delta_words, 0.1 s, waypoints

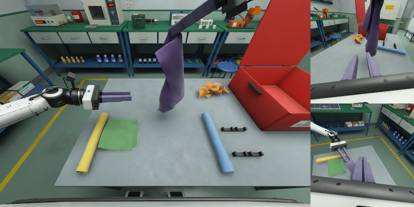R 58 83 369, -74 57 35, 42 0 91, 2. L -125 331 345, 92 26 29, 35 -22 -91, 28. Base. Head 0 48. Camera 1299, 0 74 67, 100 0 0

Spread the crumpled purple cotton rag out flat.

R up 23 tipaway 0 close 2 L right 19 near 3 tipnear 13 ccw 1 tipright 8 B499500500 E497499
